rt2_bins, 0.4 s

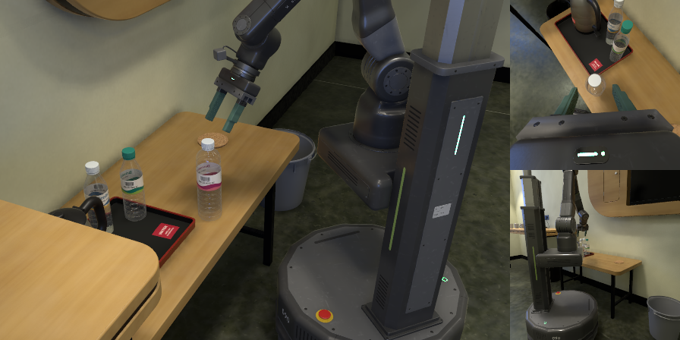R 145 416 775, -14 54 -83, 96 27 1, 64. Camera -1026 803 1408, 78 -32 -53, -37 -93 2

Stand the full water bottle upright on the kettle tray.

0 122 148 97 128 128 128 106
